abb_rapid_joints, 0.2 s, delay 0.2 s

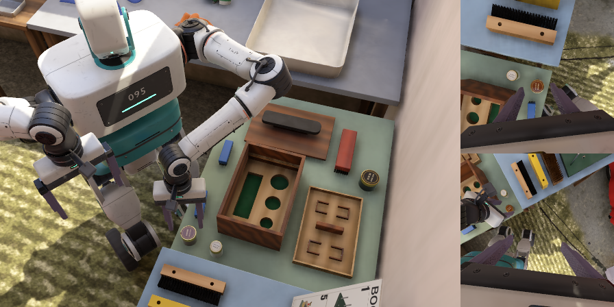R joints -10 135 43 123 -39 85 -128, 300 -222 337, 0 0 -100, 0 -100 0, 128. L joints 105 7 -109 106 -88 66 -115, 378 -43 101, 12 -8 -99, -55 -84 0, 70. Torso joints 300. Base. Camera 890 -256 1190, -47 34 -81, 60 80 -2
T_ROB_R: MoveAbsJ [-10.2,135.1,42.7,122.7,-39.3,84.8,-127.9], vmax, fine, tool0;
T_ROB_R: g_MoveTo 128.0;
T_ROB_L: MoveAbsJ [104.8,7.1,-109.1,106.3,-88.0,66.2,-115.3], vmax, fine, tool0;
T_ROB_L: g_MoveTo 70.4;
Set_torso [300.3];
Set_base [0.0,0.0,0.0];

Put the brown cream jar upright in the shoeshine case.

T_ROB_L: MoveAbsJ [101.7,6.3,-112.0,105.7,-92.3,63.7,-113.8], vmax, fine, tool0;
